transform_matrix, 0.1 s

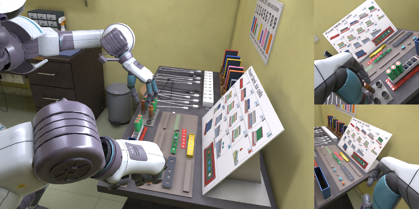R 755 -355 169, -17 25 -95, 85 52 -1, 11, tips 24 36 133, 26 80 135, 9 54 92. L 655 127 102, 5 1 -100, -99 15 -5, 24, tips 21 -36 153, 30 -80 154, 6 -81 155. Base. Camera 855 -712 578, -14 86 -50, 98 18 4
right matrix: -0.497 0.852 -0.165 0.755 0.813 0.524 0.255 -0.355 0.304 -0.007 -0.953 0.169; gripper: 0.011; thumb: 0.024 0.036 0.133; index: 0.026 0.080 0.135; middle: 0.009 0.054 0.092
left matrix: -0.147 -0.988 0.046 0.655 -0.989 0.147 0.005 0.127 -0.012 -0.045 -0.999 0.102; gripper: 0.024; thumb: 0.021 -0.036 0.153; index: 0.030 -0.080 0.154; middle: 0.006 -0.081 0.155
base: 0.000 0.000 0.000

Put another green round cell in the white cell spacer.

right matrix: -0.497 0.852 -0.166 0.755 0.813 0.524 0.254 -0.355 0.303 -0.009 -0.953 0.169; thumb: 0.024 0.035 0.133
left matrix: -0.069 -0.997 0.043 0.651 -0.998 0.069 0.001 0.175 -0.004 -0.042 -0.999 0.099; thumb: 0.022 -0.036 0.154; index: 0.029 -0.080 0.155
